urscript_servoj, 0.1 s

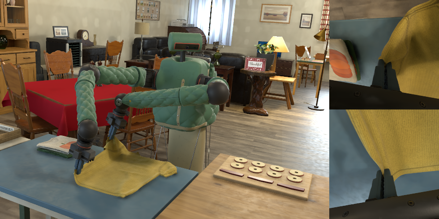R joints 101 11 -123 61 103 -74 45, 1008 -76 51, 8 -21 -97, 0 98 -21, 3. L joints 100 22 -104 111 88 -62 74, 673 -127 109, 11 -26 -96, 28 93 -22, 3. Torso joints 593. Base. Camera 2171 891 746, -87 -41 -25, -44 90 6
servoj([1.7612, 0.1982, -2.1477, 1.0560, 1.7940, -1.2969, 0.7887]) # right
rq_move(248) # right
servoj([1.7477, 0.3860, -1.8145, 1.9439, 1.5350, -1.0819, 1.2973]) # left
rq_move(249) # left
set_torso([0.593])
set_base([0.000, 0.000, 0.0000])

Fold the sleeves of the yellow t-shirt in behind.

servoj([1.7681, 0.1638, -2.1708, 1.0422, 1.7736, -1.3200, 0.8053]) # right
rq_move(250) # right
servoj([1.7467, 0.4604, -1.8025, 1.9827, 1.5498, -1.0573, 1.3438]) # left
rq_move(255) # left
set_base([0.000, 0.000, -0.0002])
